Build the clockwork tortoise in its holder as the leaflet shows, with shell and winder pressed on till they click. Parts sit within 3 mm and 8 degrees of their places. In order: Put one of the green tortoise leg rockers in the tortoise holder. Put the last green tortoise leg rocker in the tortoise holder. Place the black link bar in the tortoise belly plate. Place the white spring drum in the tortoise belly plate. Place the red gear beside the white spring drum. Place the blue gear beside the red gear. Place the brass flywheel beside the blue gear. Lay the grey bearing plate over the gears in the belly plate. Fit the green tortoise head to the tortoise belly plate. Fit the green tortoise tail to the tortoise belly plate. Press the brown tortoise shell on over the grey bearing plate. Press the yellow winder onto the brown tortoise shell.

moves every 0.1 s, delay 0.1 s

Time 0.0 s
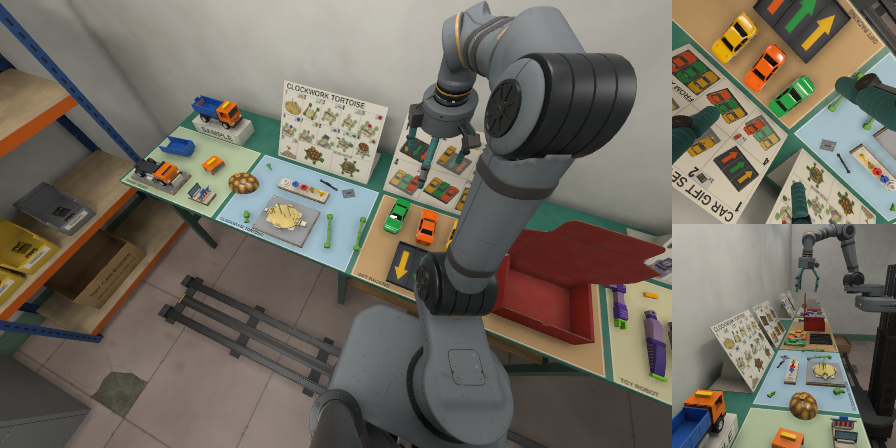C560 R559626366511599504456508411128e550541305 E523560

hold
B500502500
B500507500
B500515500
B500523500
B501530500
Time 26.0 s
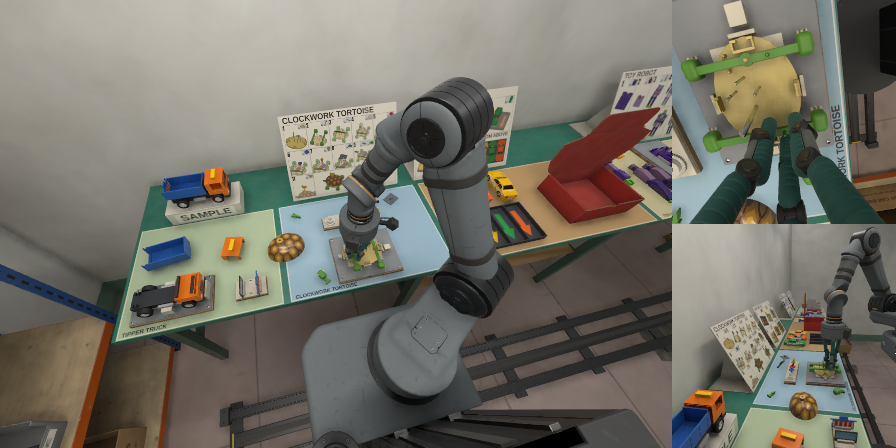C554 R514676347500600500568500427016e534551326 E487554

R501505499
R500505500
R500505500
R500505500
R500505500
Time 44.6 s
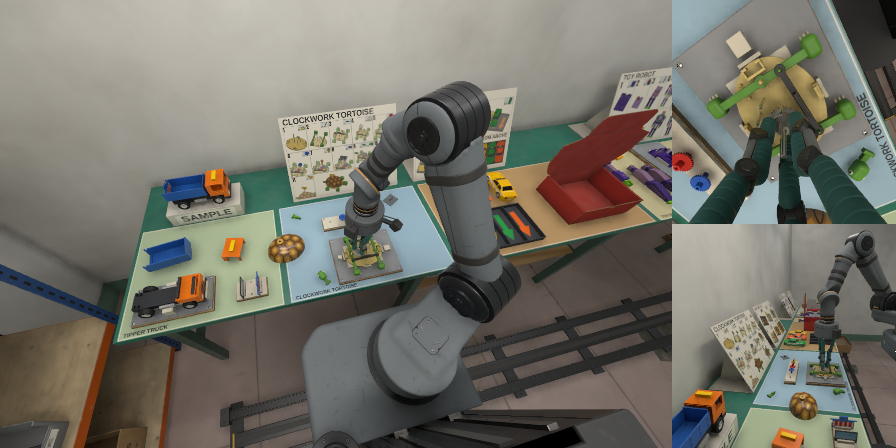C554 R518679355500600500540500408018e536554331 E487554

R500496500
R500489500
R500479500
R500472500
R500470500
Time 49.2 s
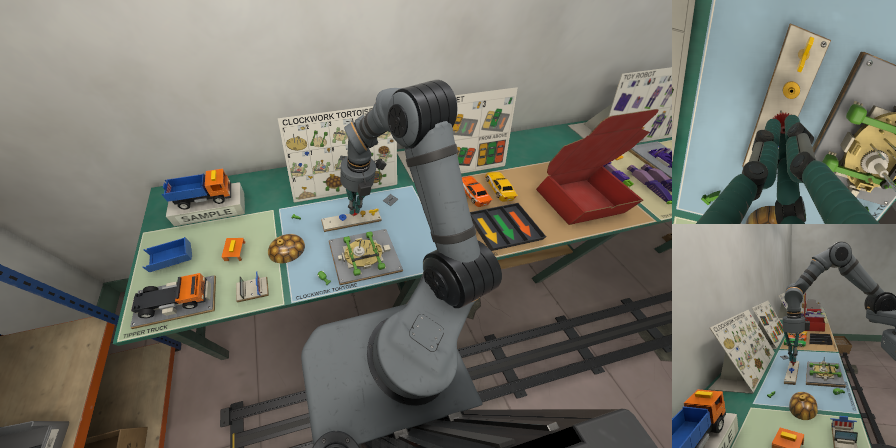C555 R515673390500600500597500475007e534561348 E487554

R511463455e521473454
R513473448
R513492447
R512511450
R510524461
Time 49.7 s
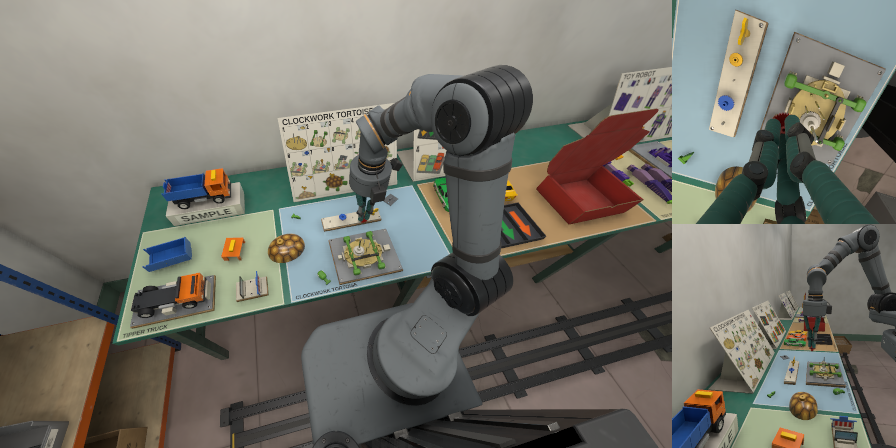C554 R521658364500600501597501475007e545546323 E487554

R507528473
R503523486
R501513495
R500505498
hold
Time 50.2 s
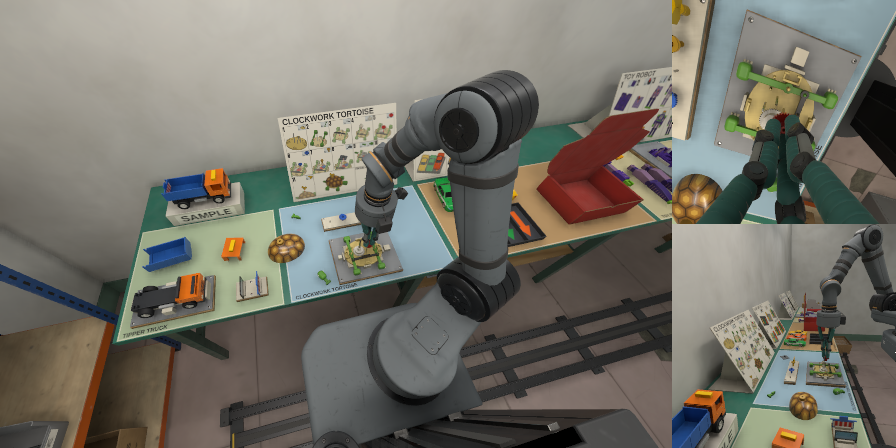C554 R524668354500600500597500475007e544548324 E487554

R500500500
hold
hold
R500502500
R499505501
R499506501
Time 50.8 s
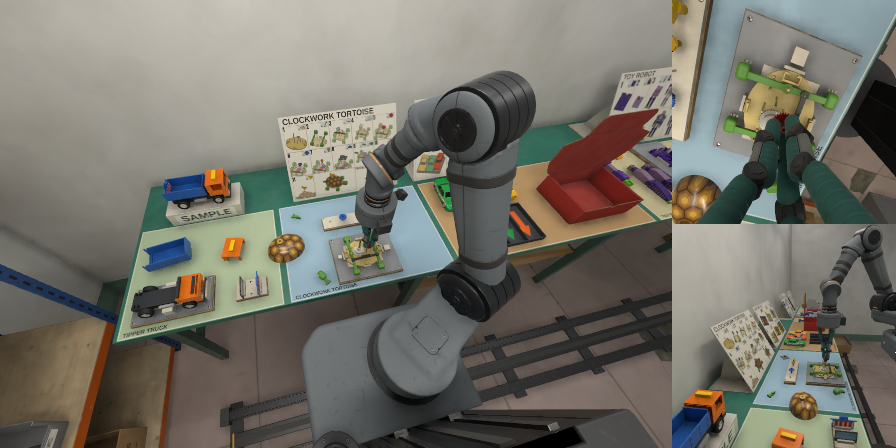C554 R524669354500600500597500475007e543548325 E487554

R500506500
R500505500501500500500
R500505500
R500505500
R500506500
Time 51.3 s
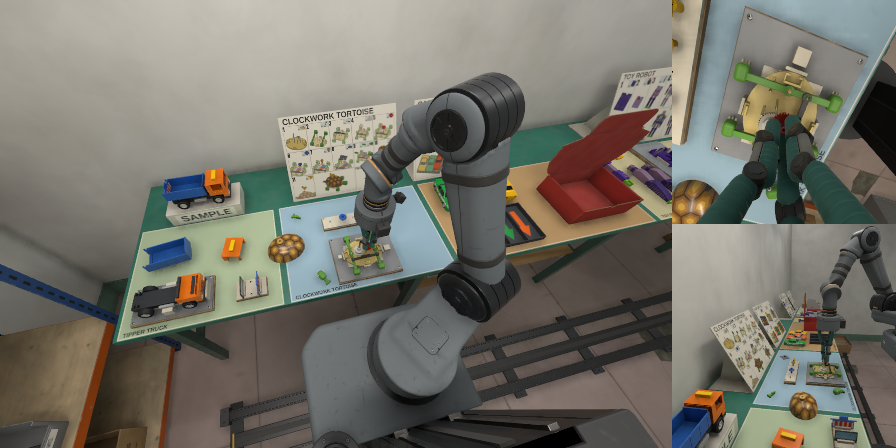C554 R523672354500600500597500475007e542550326 E487554

R500506500
R500505500
R501505499
R501506500
R500506500
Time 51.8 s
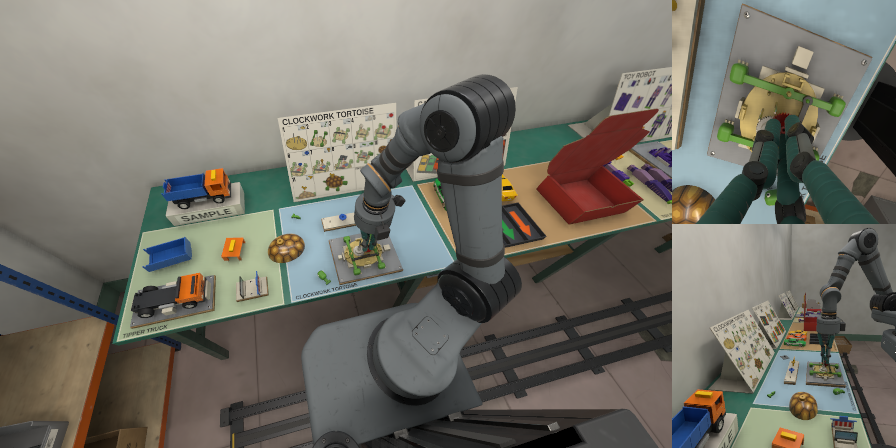C554 R524675354500600501597500475007e541551328 E487554

R500505500
R500505500
R500505500
R500504500
R500500500
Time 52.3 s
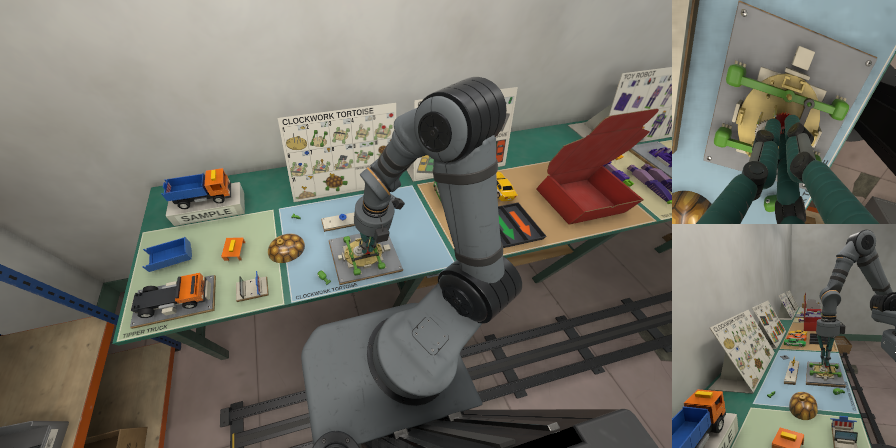C554 R524678354500600500597500475007e540552330 E487554

hold
hold
hold
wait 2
R500500500500500500510
R500500500500500500505
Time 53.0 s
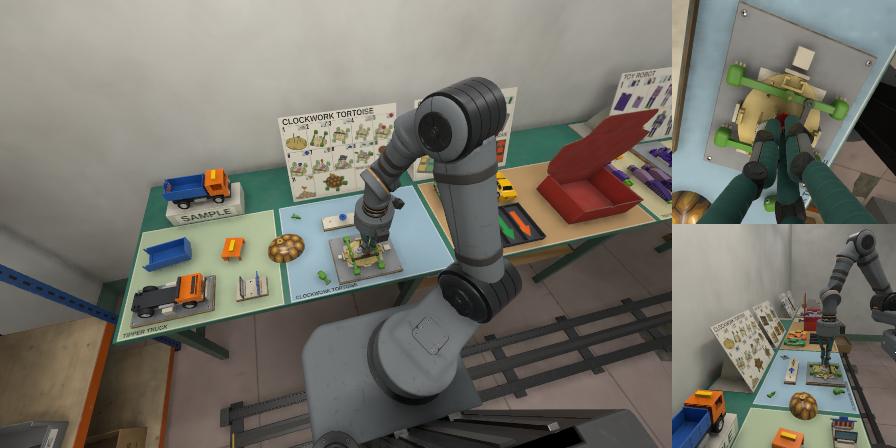C554 R524678354500600500597500475007e540552330 E487554

hold
hold
hold
R500498500
R500494500
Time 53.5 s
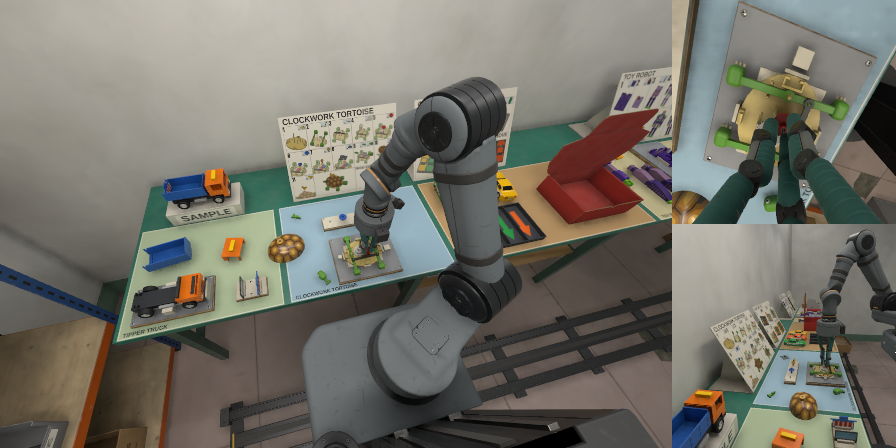C554 R524678354500600500597500475012e540552330 E487554

R500484500
R500472501
R497464507500503500500
R492461514499507500500
R485468527499513500500
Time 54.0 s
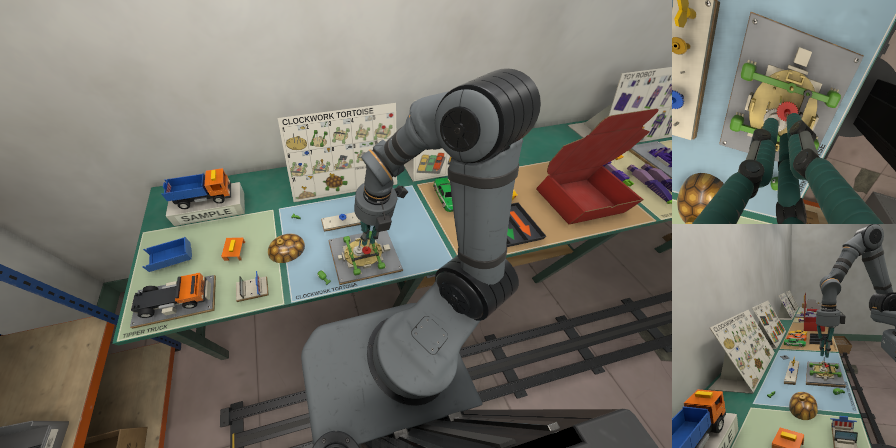C554 R522662357499600501596501470012e545546323 E487554

R479481539500519499500
R475498547500523499500
R473514551500525500500
R475526548500523500500
R478532543501520500500
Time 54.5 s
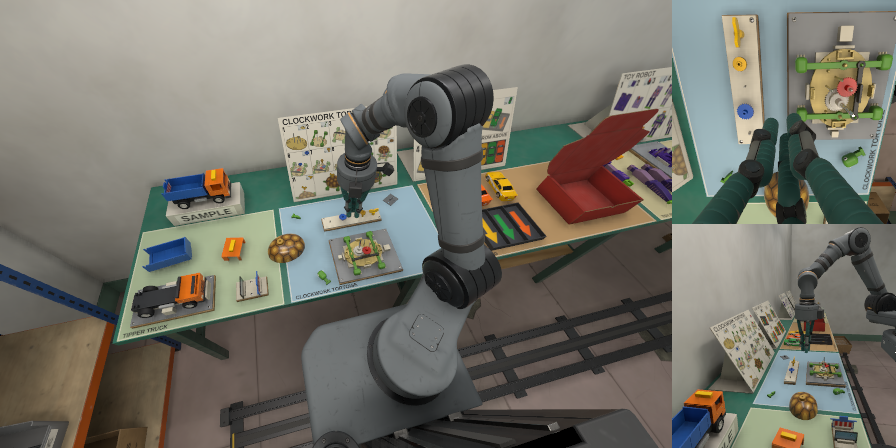C554 R510663380500600499577499436012e533554340 E487554

R484528532501515500500
R491519518502509500500
R496509508502504501500
R499503502
R500501501501501500500
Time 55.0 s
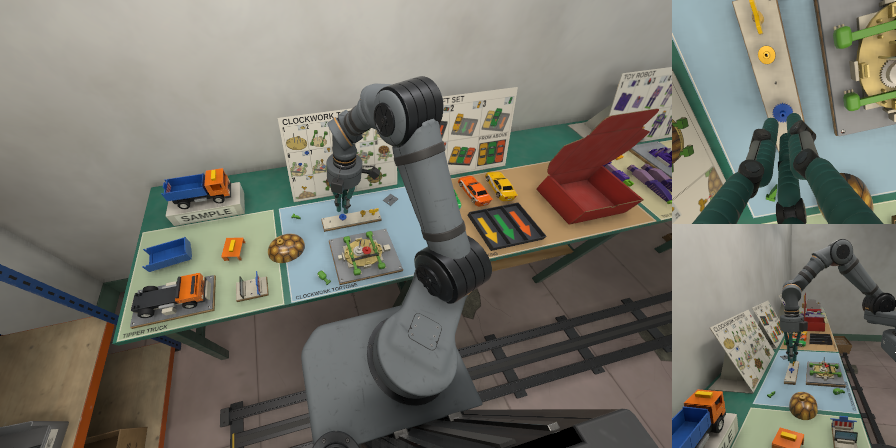C554 R505671389500600500566500425012e528561349 E487554

hold
R500500500500500500500
hold
R500500500500500500506
R500502500
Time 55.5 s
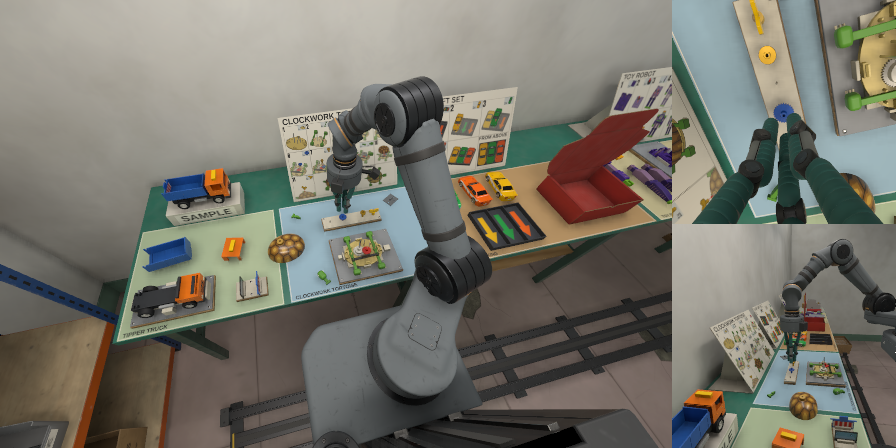C554 R505671389500600500566500425014e527561349 E487554

R500506500
R501512500
R500520500
R500520499
R500514500
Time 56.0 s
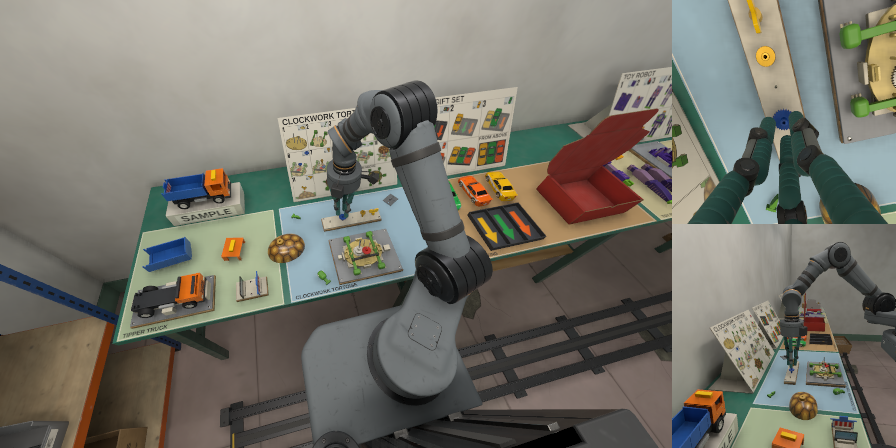C554 R505678389500600500566500425018e526563351 E487554

R500506500
R500502500
hold
hold
R500500500500500500482
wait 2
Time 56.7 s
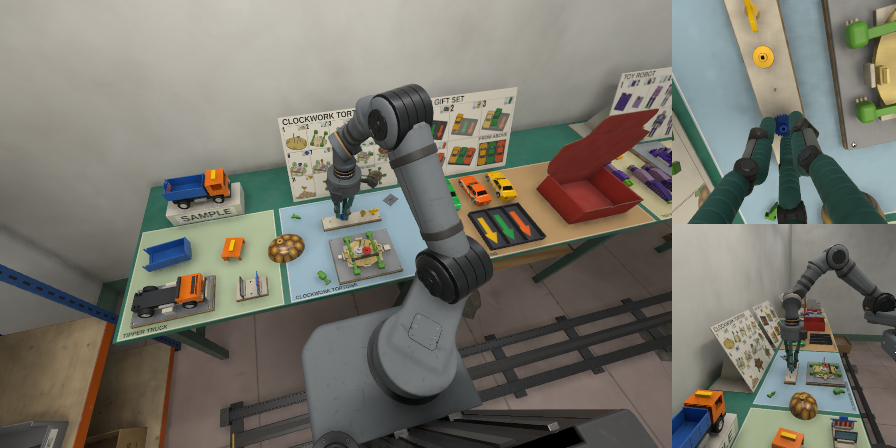C554 R505681389500600500566500425017e526565352 E487554

hold
hold
hold
hold
hold
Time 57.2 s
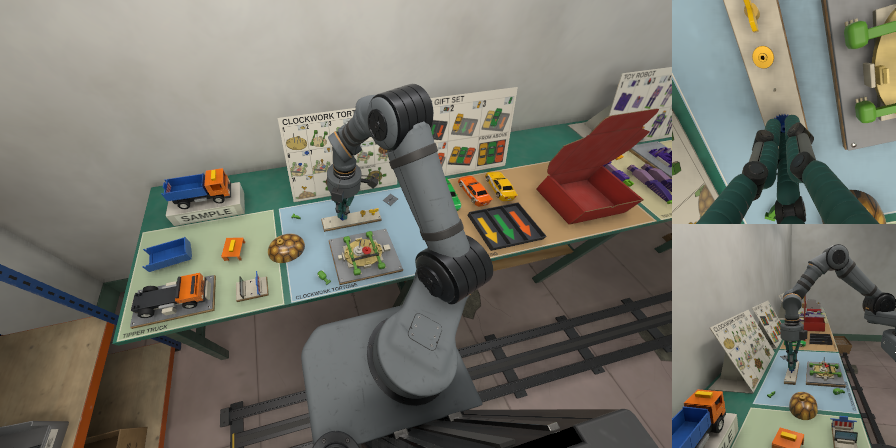C554 R505681389500600500566500425007e526565352 E487554

R500499500
R500496500
R500490499
R502478497
R506467492
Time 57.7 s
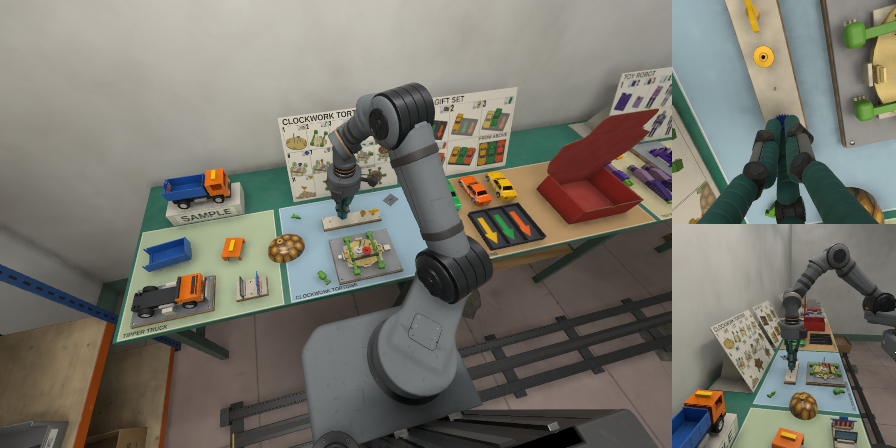C554 R505677389500600500566500425007e527562350 E487554

R513462481
R520464470
R525475462e527477463
R529487457e528483464
R530499456
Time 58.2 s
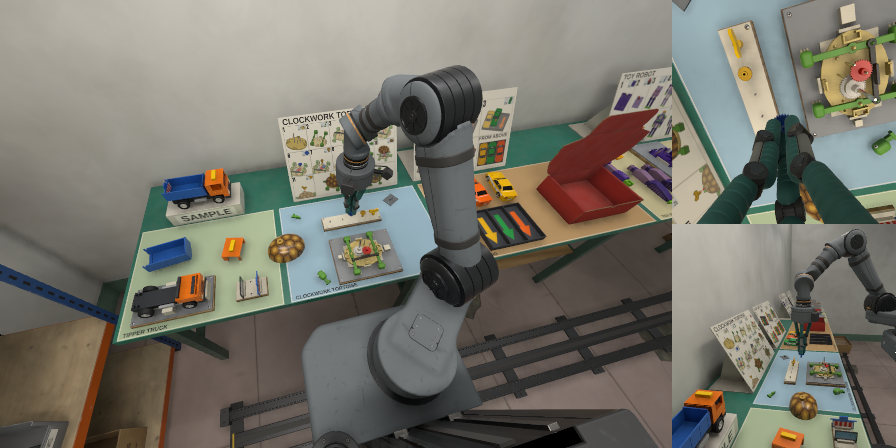C554 R515661375500600502566501425007e540550332 E487554

R527507459
R521515469
R514518479
R507515489
R502509496
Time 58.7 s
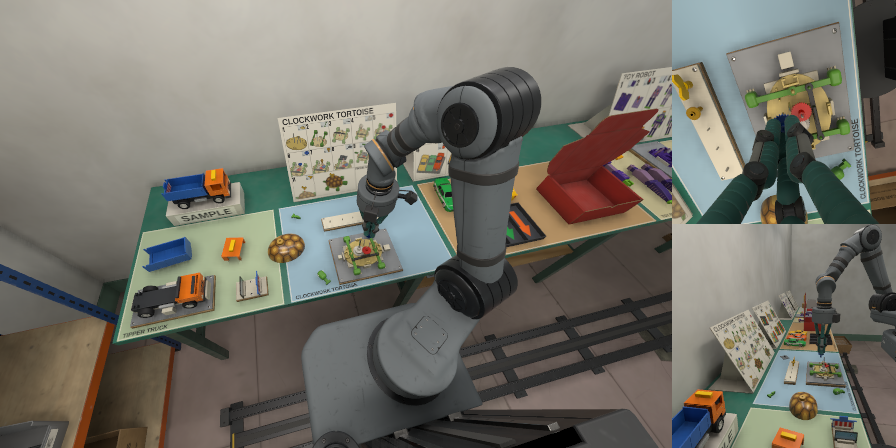C554 R525665359500600501566500425007e545547325 E487554

hold
hold
hold
R501502500
R501504500
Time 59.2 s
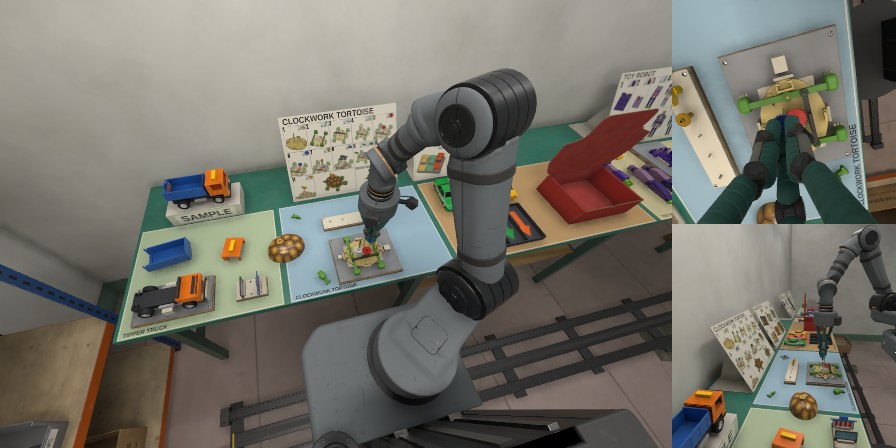C554 R526668358500600500566500425007e545548326 E487554

R500505500
R499505500
R500505500
R500505500
R500505500
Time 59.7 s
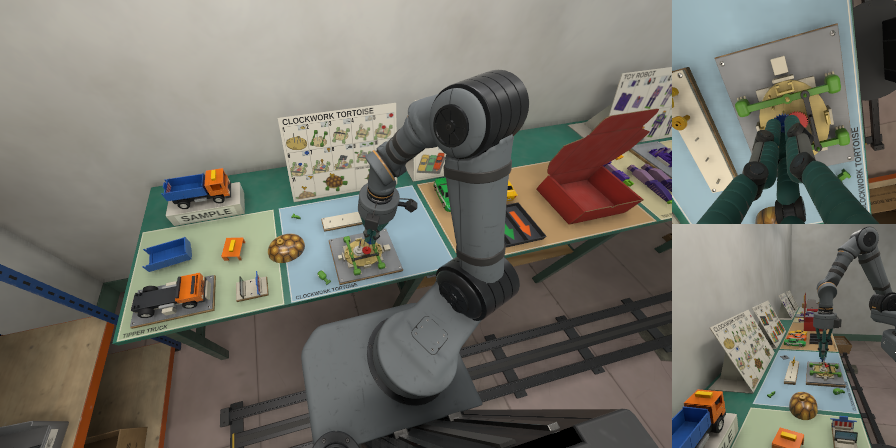C554 R526671358500600500566500425007e544549328 E487554

R500506500
R500506500
R500505500
R500505500
R500505500
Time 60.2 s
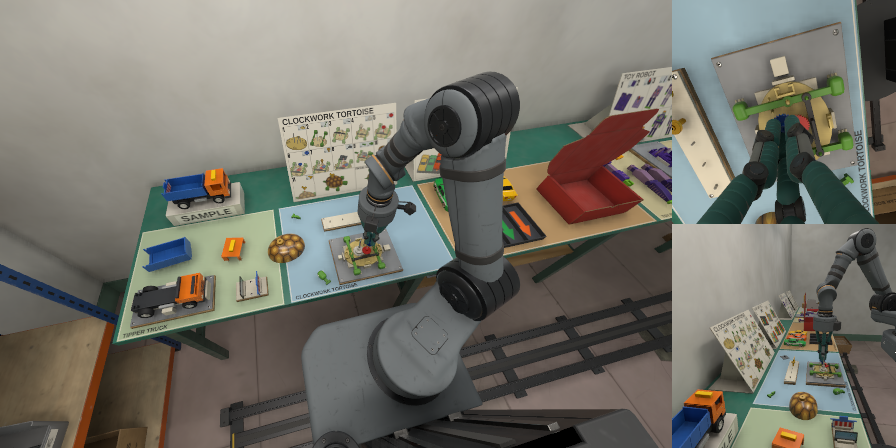C554 R526673358500600500566500425007e543550330 E487554

R500505500
R500505500
R500505500
R500505500
R500504500
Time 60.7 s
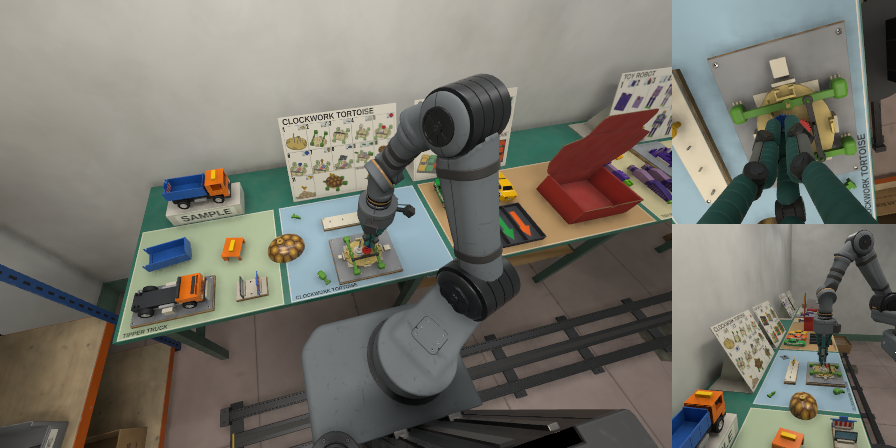C554 R526677358500600500566500425007e541552332 E487554

hold
hold
R500500500500500500510
hold
hold
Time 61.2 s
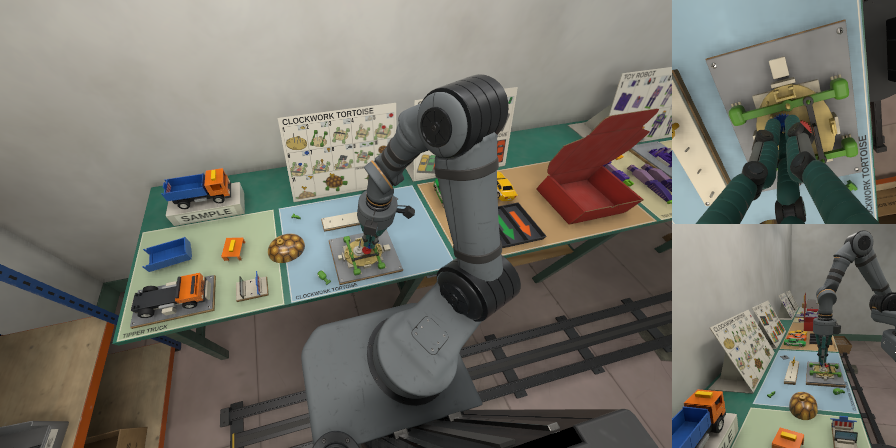C554 R526677358500600500566500425010e541552332 E487554

hold
hold
R500498500
R500495500
R500491502
R500487506500501500500
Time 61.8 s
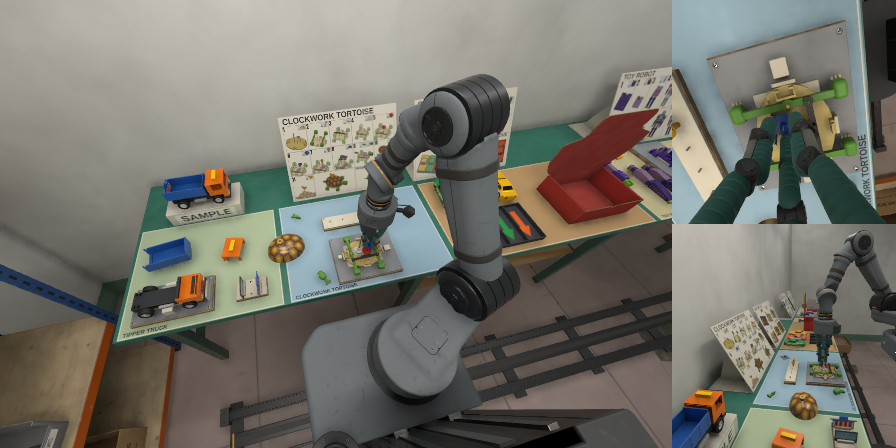C554 R526676358500600500566500425017e542551331 E487554

R499489518500504500500
R497494533500507500500
R496499546500509500500
R495500555500511500500
R496500554500511500500
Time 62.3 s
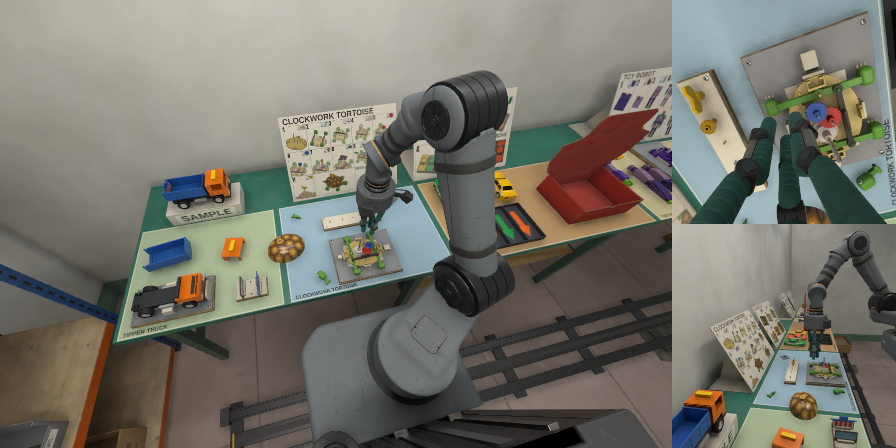C554 R525672374500600500557500418017e541555340 E487554

R497500549501510500500
R498500536501508500500
R498500521
R499500509502502500500
hold
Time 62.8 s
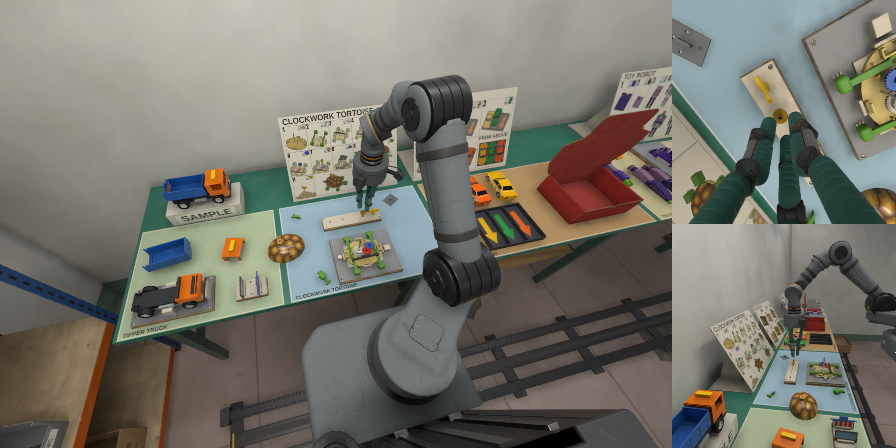C555 R524672393500600499545499411017e539561350 E487554

hold
hold
R500500500500500500512
R500502500
R500505500
